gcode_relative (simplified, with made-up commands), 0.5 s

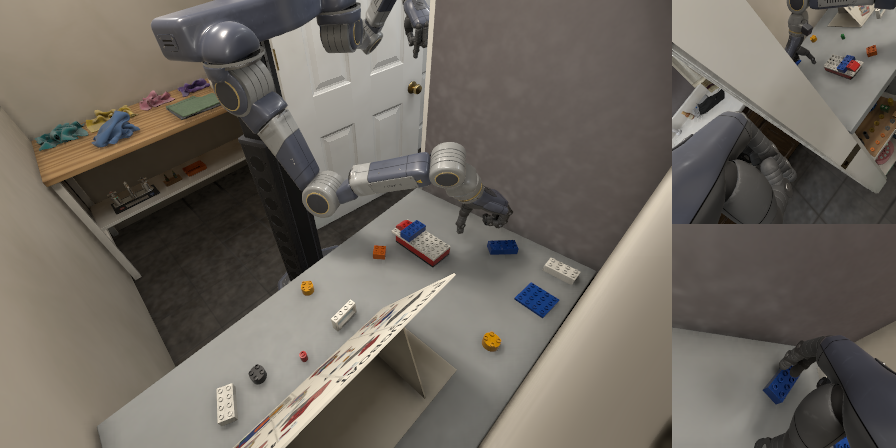R 595 -71 82, -2 0 -100, 75 67 -1, 76, tips 15 1 124, 24 93 125, 6 92 125, -10 40 66, -22 39 59. L 283 301 349, 1 0 -100, -77 64 0, 0, tips 21 -44 80, 17 -48 125, 6 -43 75, -10 -41 66, -23 -38 59. Base. Camera 649 -700 651, -45 58 -67, 85 51 -13

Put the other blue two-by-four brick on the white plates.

T1 G91 G1 X61.1 Y15.7 Z-34.6 A-0.2 B-0.3 C-15.1 S76.4
